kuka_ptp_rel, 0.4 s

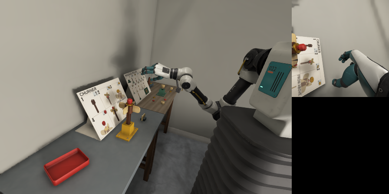R joints 2 17 129 -7 -44 -23, 508 -325 367, 74 -50 -45, 68 50 55, 68, tips 15 5 124, 24 88 125, 6 88 125, -10 40 66, -22 39 59. Torso joints 443. Base. Camera 474 477 563, 3 -92 -38, -99 -8 11

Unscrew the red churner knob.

PTP_REL {A1 -1.64, A2 -6.20, A3 -0.10, A4 10.63, A5 -0.98, A6 18.54}
GRIP(67.9)
